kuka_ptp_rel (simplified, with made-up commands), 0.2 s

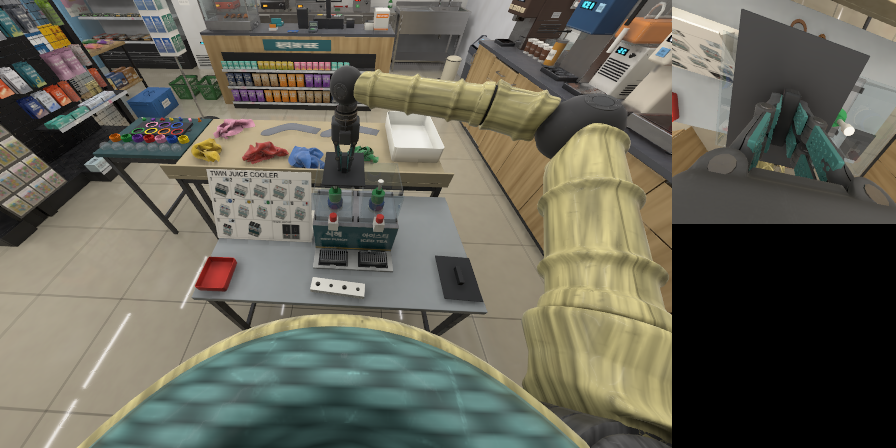R joints 101 28 84 95 -81 -88 68, 765 -11 365, 0 0 -100, -3 -100 0, 17. Torso joints 689. Base. Head 1 50. Camera 127 0 813, 64 2 -77, 3 -100 0

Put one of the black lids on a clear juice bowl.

PTP_REL {A1 -0.63, A2 -1.11, A3 0.72, A4 0.74, A5 -0.30, A6 -0.01, A7 1.99}
GRIP(7.1)
